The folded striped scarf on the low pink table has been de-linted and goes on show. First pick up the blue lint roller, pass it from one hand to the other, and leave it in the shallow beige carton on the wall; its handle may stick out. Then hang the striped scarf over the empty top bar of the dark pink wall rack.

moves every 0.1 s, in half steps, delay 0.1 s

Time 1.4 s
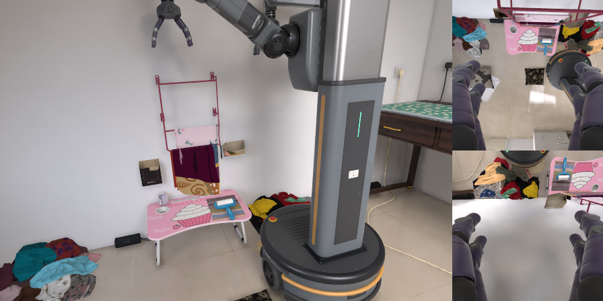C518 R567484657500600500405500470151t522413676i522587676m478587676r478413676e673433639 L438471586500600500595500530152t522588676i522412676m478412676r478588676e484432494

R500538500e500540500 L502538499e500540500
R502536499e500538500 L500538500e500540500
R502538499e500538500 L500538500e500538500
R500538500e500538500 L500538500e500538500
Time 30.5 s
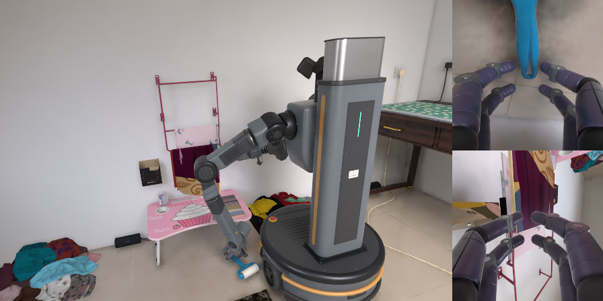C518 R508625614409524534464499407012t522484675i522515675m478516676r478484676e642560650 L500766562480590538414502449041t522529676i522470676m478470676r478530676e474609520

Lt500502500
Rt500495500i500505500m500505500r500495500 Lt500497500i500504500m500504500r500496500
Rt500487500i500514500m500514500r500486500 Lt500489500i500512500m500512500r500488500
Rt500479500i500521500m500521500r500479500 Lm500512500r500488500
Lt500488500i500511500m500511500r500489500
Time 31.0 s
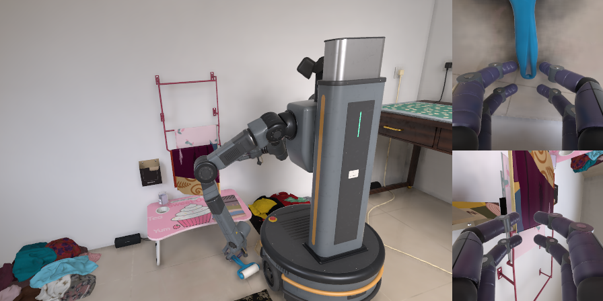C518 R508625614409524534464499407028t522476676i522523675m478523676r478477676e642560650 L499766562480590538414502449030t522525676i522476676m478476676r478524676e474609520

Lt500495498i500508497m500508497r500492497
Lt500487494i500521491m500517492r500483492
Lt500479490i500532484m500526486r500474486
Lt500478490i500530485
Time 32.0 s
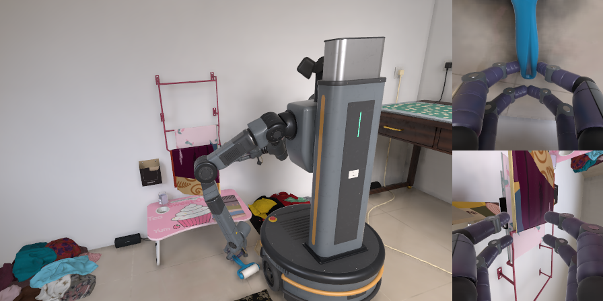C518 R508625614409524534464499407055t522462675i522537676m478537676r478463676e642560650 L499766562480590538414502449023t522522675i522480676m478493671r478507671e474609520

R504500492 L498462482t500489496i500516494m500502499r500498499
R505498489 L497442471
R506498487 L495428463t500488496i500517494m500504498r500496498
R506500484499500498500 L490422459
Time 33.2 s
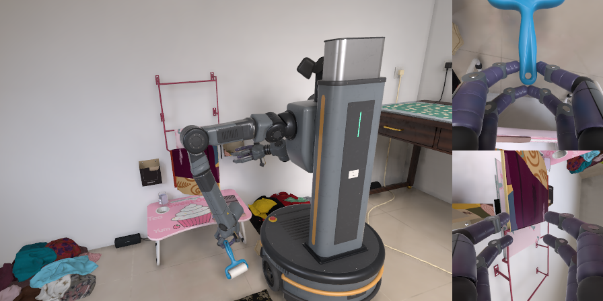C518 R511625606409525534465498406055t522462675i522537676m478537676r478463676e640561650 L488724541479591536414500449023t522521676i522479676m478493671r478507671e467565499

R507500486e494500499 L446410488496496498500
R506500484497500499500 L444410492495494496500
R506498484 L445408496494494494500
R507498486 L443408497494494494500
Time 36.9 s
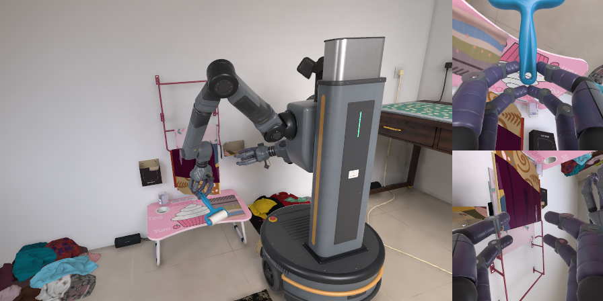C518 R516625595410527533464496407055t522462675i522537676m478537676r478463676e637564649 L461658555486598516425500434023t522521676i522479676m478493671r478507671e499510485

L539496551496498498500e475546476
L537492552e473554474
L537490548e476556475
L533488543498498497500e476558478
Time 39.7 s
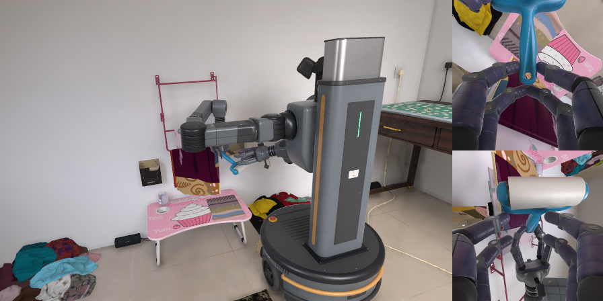C518 R516625595410527533464496407056t522462675i522537676m478537676r478463676e637564649 L485617607493600505446500416023t522521676i522479676m478493671r478507671e466565502

L498478508
Rt500502500 L499484506500496500500
L499490503
Ri500497500m500496500r500503500
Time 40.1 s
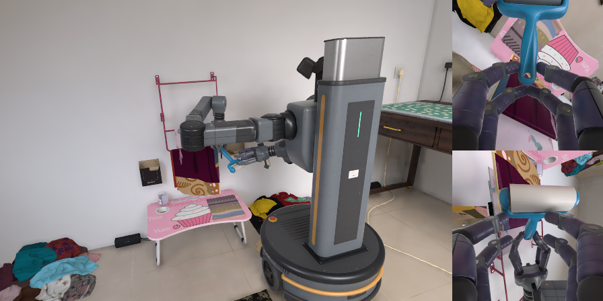C518 R516625595410527533464496407057t522460676i522537676m478537676r478463676e637564649 L485613608492600504448500414023t521521676i522479676m478493671r478507671e466565504

Rt500506499i500492499m500492499r500508499
Rm500491498r500509498
Rt500504499i500496499m500496499r500504499
Ri500501500
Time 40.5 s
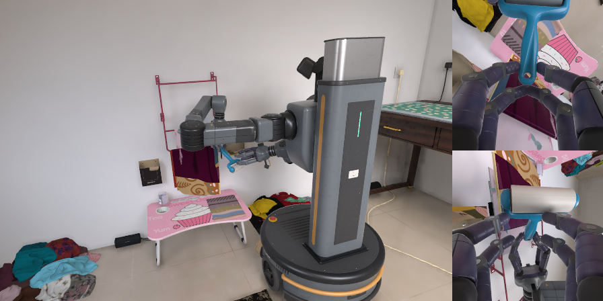C518 R516625595410527533464496407049t522462676i522530675m478530675r478470675e637564649 L485612608492600504448500414023t521521676i522479676m478493671r478507671e466565504

Rt500502500m500503501r500497501
R500500500t500501500i500503501m500504501r500497501
Ri500503501r500496501
Rt500501500i500503501m500503501
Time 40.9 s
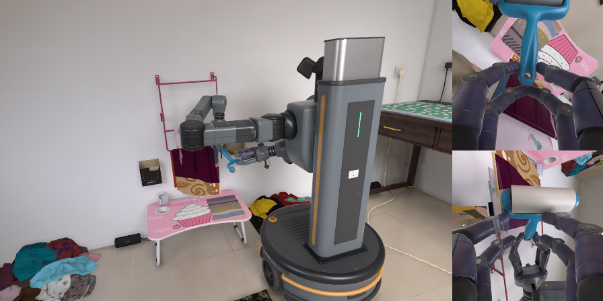C518 R516625595410527533464496407051t522462676i522532675m478532675r478468675e637564649 L485612608492600504448499414023t521521676i522479676m478493671r478507671e466565504

Ri500503500m500502500r500497500
Rt500501500m500502500
hold
Rt500501500i500501500r500499500
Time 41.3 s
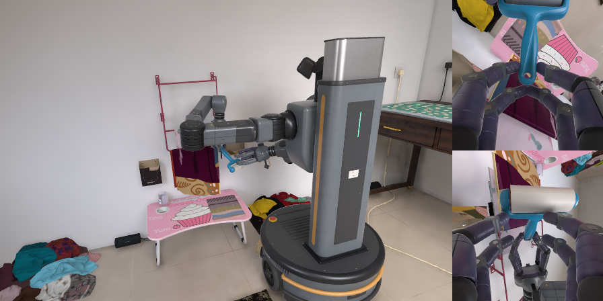C518 R516625595410527533464496407055t522461676i522535676m478534676r478465676e637564649 L485612608492600504448500414023t521521676i522479676m478493671r478507671e466565504

Rm500501500
Lt501483493i500527488m500511494r500489494
Rt500501499 Lt501486495i500523491m500507497r500492497
Lt501488496i500520492m500505498r500495498
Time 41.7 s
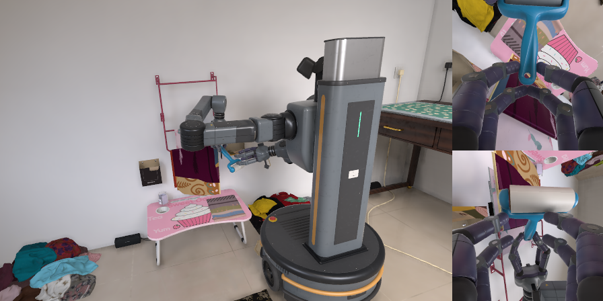C518 R516625595410527533464496407056t522460676i522536675m478535676r478464676e637564649 L485612608492600504449500414023t521521676i522479676m478493671r478507671e466565504

Lt501489496i500518493m500503499r500497499
Rt500503500i500498500m500497500r500502500 Lt501490497i500516494m500502499r500498499
Rt500506499i500495499m500494499r500505499 Lt500491497m500501500r500499500
Ri500494499r500506499 Li500515495
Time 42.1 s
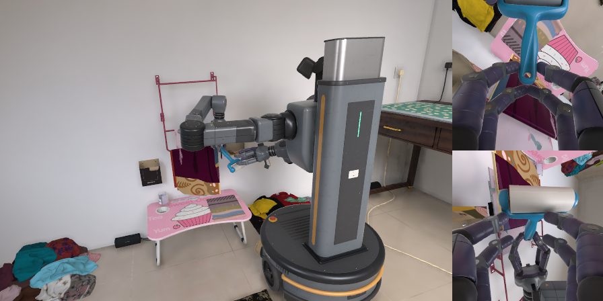C518 R516625595410527533464496407056t522460676i522536675m478535676r478465676e637564649 L485612608492600504449500414024t522522676i522479676m478492672r478508672e466565504

Rt500504499i500497499m500497499r500503499 Lt500491497i500514495m500501500r500500499
Rt500501500i500501500m500501500r500499500 Li500513495m500500499r500500499
Ri500503501m500503501r500497501 Lt501492497
Rt500499501i500506501m500507501r500493501 Lm500499500
R502496499t500497501i500508501m500509501r500492501
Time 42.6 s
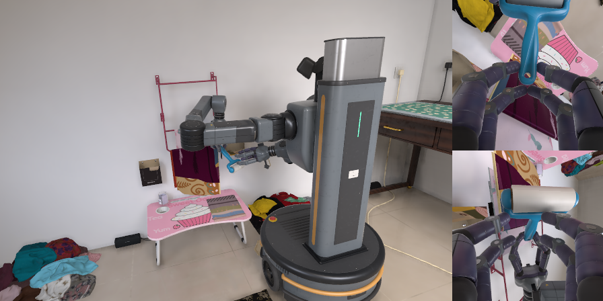C518 R516625595410528533464496407050t522462675i522532675m478532675r478468675e637564649 L485612608492600504449500414024t521522676i522479676m478491672r478509672e466565504

R505492497t500497501 Li500512496r500500501
R508488494t500498500
R511486495r500498500e502486499
R511486495t500500499i500501500
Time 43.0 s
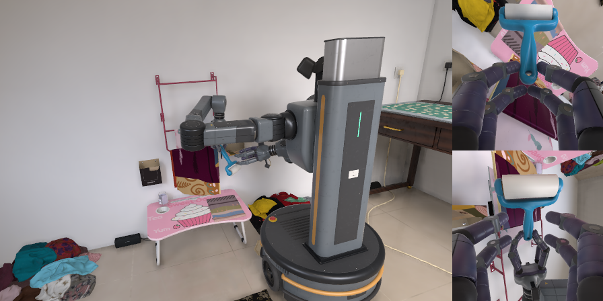C518 R517623594410527533465496407061t522459677i522539676m478540676r478461676e638563649 L485612608492600504449500414024t522522676i522479676m478490672r478509672e466565504

R508488497
R504492499
hold
hold
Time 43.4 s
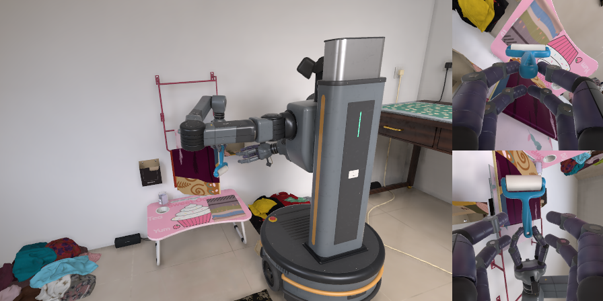C518 R518621594410528533464496407062t522459676i522540676m478540676r478460676e638561650 L485612608493600504449500414024t522522676i522479676m478490672r478509673e466565504

hold
hold
R484508506503500508500t500508500i500492500m500491500r500508500
R467518515508500516500t500502500i500497500m500496500r500503500
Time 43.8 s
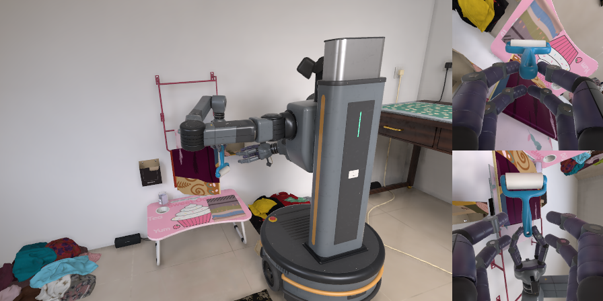C518 R518621594409527533464496407061t522459676i522540676m478540676r478460676e637562649 L485612608493600504449500414024t522522676i522479676m478490672r478509673e466565504

R449528524513500523500t500509498i500486497m500485497r500514497
R440532525514500524500t500504500i500495500m500495500r500505500e456542484 Le499500498
R442524522511498519500e457530483
R450514519505498511500t500502501i500500501m500501501r500501501e472520487
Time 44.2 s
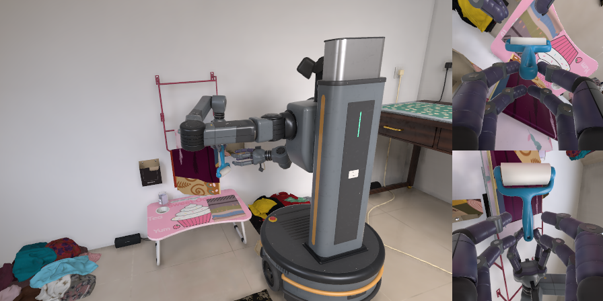C518 R508626598407511535465498407043t522467675i522530674m478529675r478470674e631569647 L485612608493600504449500414024t522522676i522479676m478490672r478509673e466565504

R456506517t500503500i500495499m500494499r500505499e483508492
R462502515t500511497i500483495m500482495r500517495e483500492
R466502513500500500500t500502500i500497500m500497500r500503500
R466500513t500499501i500504502m500506502r500496502
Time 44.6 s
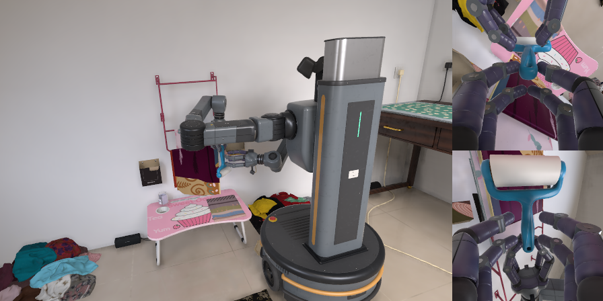C518 R498628602406505535465498406034t522472675i522525674m478524674r478475674e626572645 L485613608493600504449500414024t522522676i522479676m478490672r478509673e466565504

R473502510m500511503
R484500506m500506501
R494500502
Ri500501500r500499500
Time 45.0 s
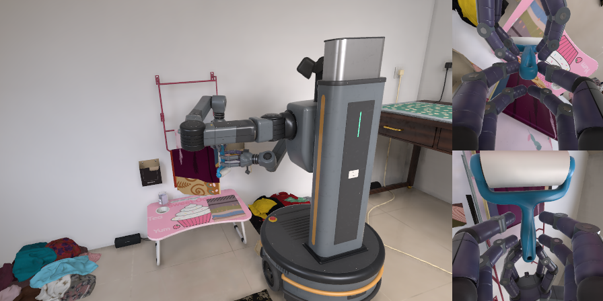C518 R492628604406505535465498406038t522471676i522528676m478529676r478472676e623573644 L485612608493600504449500414024t522522676i522479676m478490672r478509673e466565504

hold
hold
Rt500508500i500491500m500492500r500509500
Rt500512500i500488500m500488500r500512500
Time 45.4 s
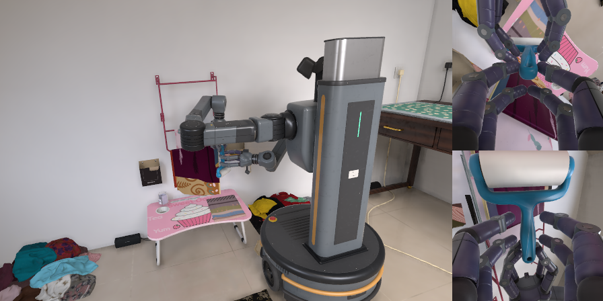C518 R492628604406505535465498406039t522471676i522529676m478529676r478471676e623573644 L485612608493600504449500414024t522522676i522479676m478490672r478509673e466565504

Rt500512500i500488500m500488500r500512500
Rt500502499i500496498m500496498r500504498
Rt500507496i500486494m500484493r500516493
Rt500516492i500475488m500472487r500527487
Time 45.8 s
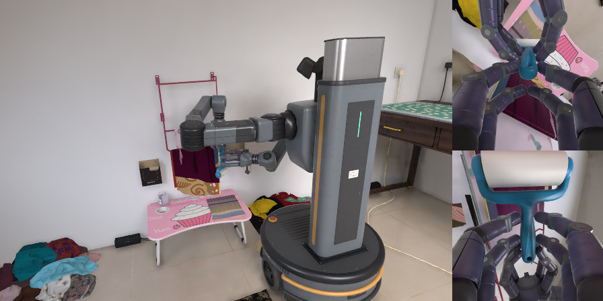C518 R492628604406505535465498406021t522480677i522521677m478523677r478478677e623573644 L485612608493600504449500414024t522522676i522479676m478490672r478509673e466565504

Rt500519491i500472487m500469486r500531485
Ri500473487r500531485
hold
Rm500469486
hold
Lt500496499i500506498
Lt500501500i500501500
Lt500502500i500499500m500498500r500502500
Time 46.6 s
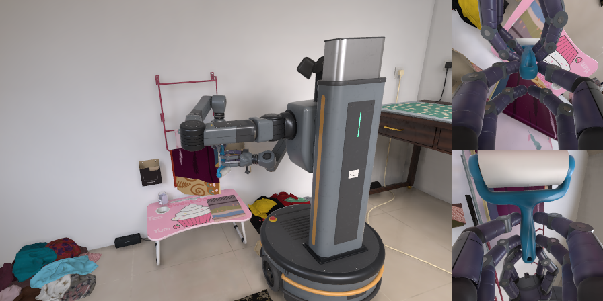C518 R492628604406505535465498406018t522481674i522518674m478522675r478479675e623573644 L485612608493600504449500414025t522523676i522479676m478490672r478509673e466565504

Lt500503500i500497500m500497500r500503500
R500498500 Lt500503499i500496499m500495500r500505500
Lt500507500i500492500m500487502r500514502
Lt500508500i500491500m500483503r500518503
Lt500505500m500484503r500516502
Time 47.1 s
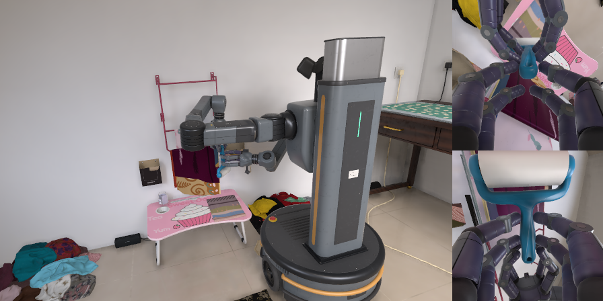C518 R492628604406505535465498406018t522481674i522518674m478521675r478479675e623573644 L485612608493600504449500414034t522527676i522474676m478485672r478515673e466565504

Lr500511502
Lm500494501
hold
hold
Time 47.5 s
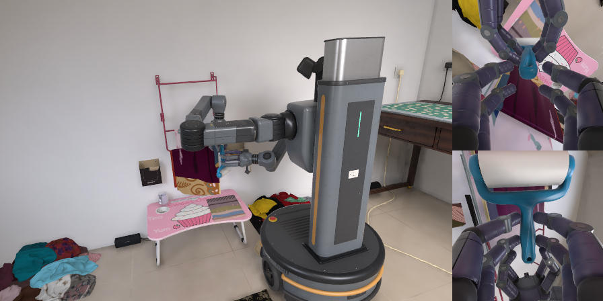C518 R492628604406505535465498406018t522481674i522518674m478521675r478479675e623573644 L485612608493600504449500414046t522532676i522467676m478469675r478531676e466565504

L502488499r500501500
L503466498
L505442497
L507422496
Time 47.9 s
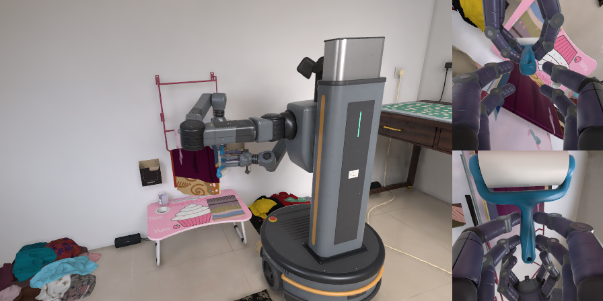C518 R492628604406505535465498406018t522481674i522518674m478521675r478479675e623573644 L486605608493600505449500414046t522532676i522467676m478468676r478532676e465564505

L496434479500508500500
L478470449498524501500
R506490506e499500498 L464504428497532499500e529514421
R517474515499504498500e522478512 L461520423497536499500e536518414
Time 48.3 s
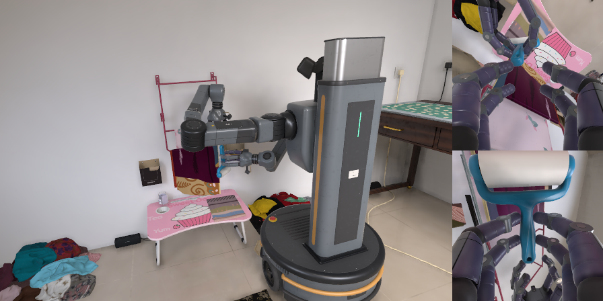C518 R492628604406505535465498406018t522481674i522518674m478521675r478479675e623573644 L483597600493600505439500421046t522532676i522467676m478468676r478532676e467564501

R530456528498506497500e535462517 L461524427498536501500e543518414
R543440539498508497500e552452523 L464526428498536501500
R547432546497510495500e564450525 L470532433496536501500
R544428552497510495500e564446517 L478536445496534501500
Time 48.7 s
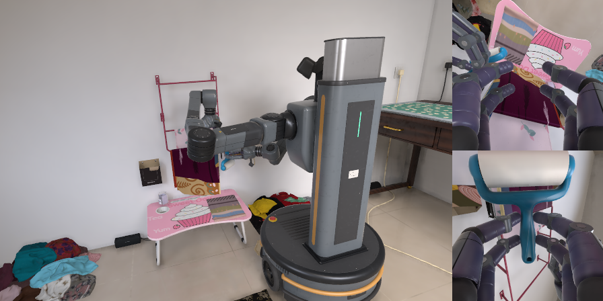C518 R500617611408508539461498408018t522481674i522518674m478521675r478479675e631566647 L474603584494600506420499440046t522532676i522467676m478468676r478532676e476568481

R541432559497512495500e564448513 L487540456497534499500
R539434563497514495500e564450510 L496544464498536501500
R535438568498514494500e564452506 L504550473498536501500
R527442573498514494500e559454502 L513554484498536501500
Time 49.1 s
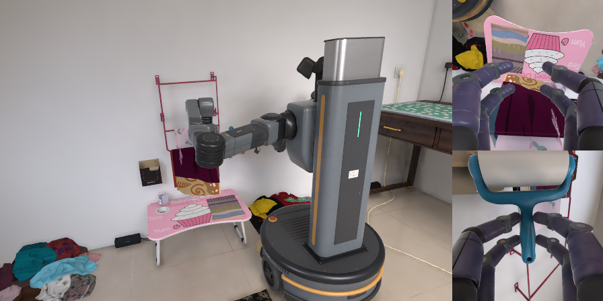C518 R509603624413513547453497412018t522481674i522518674m478521675r478479675e646554651 L472612575495600506407498464046t522532676i522467676m478468676r478532676e485570470

R519452579496514493500e549466498 L518556488498536501500
R509464583497516495500e535472498 L518556488497536499500
R498482583498516497500e516484499 L518558488497534499500
R484502578499514498500e492500498 L517558489498534501500
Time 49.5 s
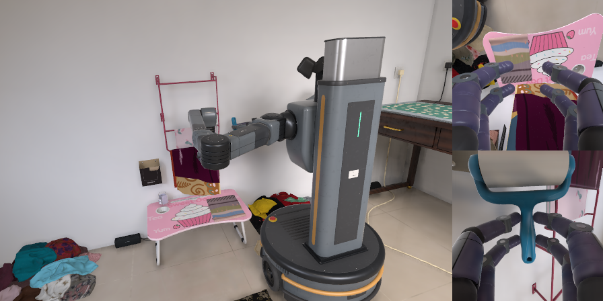C518 R513594642419518555443498418018t522481674i522518674m478521675r478479675e656546650 L476625572497600505400497491046t522532676i522467676m478468676r478532676e490570465

R484510566500514500500e484508501 L518556491500536500500
R487510545500510500500e484508501 L519556489500536500500
R492506524500506500500e491506501 L517550489498530501500
R498502511t500518492i500475488r500531485e494502499 L512536492498522501500
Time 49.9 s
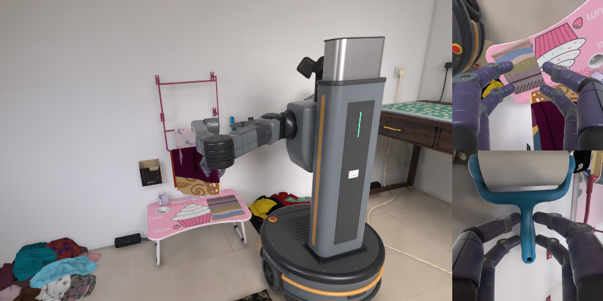C518 R510596655424519562437498423018t522481674i522518674m478521675r478479675e654546650 L480638570498600505402497517046t522532676i522467676m478468676r478532676e493569462

L507520496500512500500
hold
L502500499
L500498500500500500500
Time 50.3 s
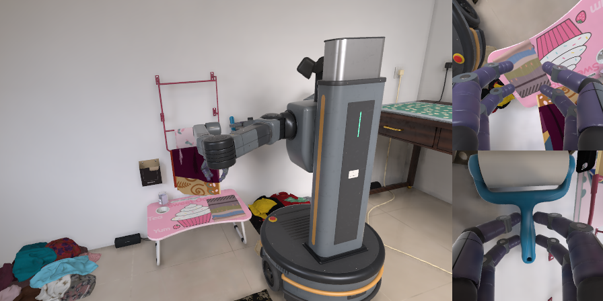C518 R509596656424519562436498423018t522481674i522518674m478521675r478479675e654547650 L481641569498600505403497525046t522532676i522467676m478468676r478532676e494569461

hold
L500500500
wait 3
R499510503 L506510501500508500500t500498500i500503499m500502500r500497499
R500520507498500501500 L510520501500518500500t500495499i500508498m500507499r500492498
R499528510 L514532503498526501500t500499500i500503500m500502500r500497500
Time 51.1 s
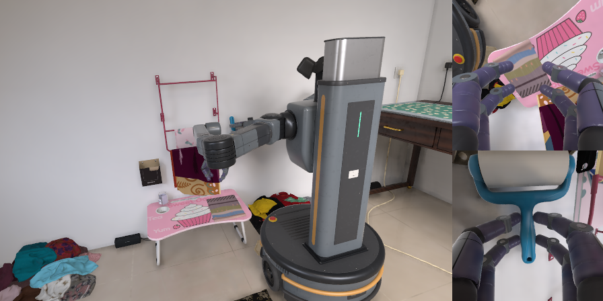C518 R509597656424519562436498423018t522481674i522518674m478521675r478479675e654548651 L482643569498600504404497529044t522531676i522468676m478469676r478531676e494568461

R499532510497500499500 L517538503498532501500t500496499i500506499m500506499r500494499e491500508
R499534506 L518542502497534499500t500501501i500497501m500498501r500503501
R499530503 L518542502500534500500
R499528503 L518542502500534500500t500502501
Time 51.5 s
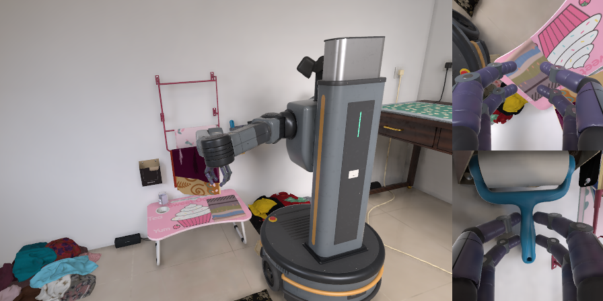C518 R509604658424520562436496423018t522481674i522518674m478521675r478479675e653552651 L485651570499600503414498551038t522529676i522472675m478472675r478527675e491567464

R500522500 L518540502498536501500m500498500
R502518499 L520542501498536501500e486498514
R500512500e494502499 L518542502500534500500e484504516
L518542502499534498500
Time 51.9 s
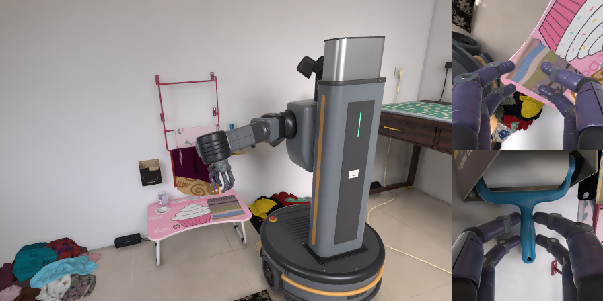C518 R509609658424520562436496423018t522481674i522518674m478521675r478479675e652555652 L489660570499600502429498570042t522530676i522470676m478470676r478530676e489566466

R500500500 L518542502498534501500
L520542501498534501500
L518540502500534500500
L518542502500534500500e479502523
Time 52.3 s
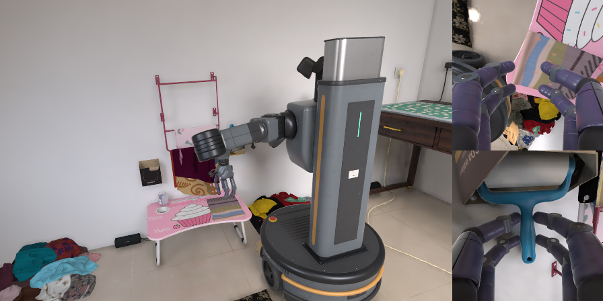C518 R509609658424520562436496423018t522481674i522518674m478521675r478479675e652554652 L493669571500600501449499586042t522530676i522470676m478470676r478530676e484566471

L518540502498534501500e478506524
L516530502498526501500
L508518502500516500500
L504510499500508500500
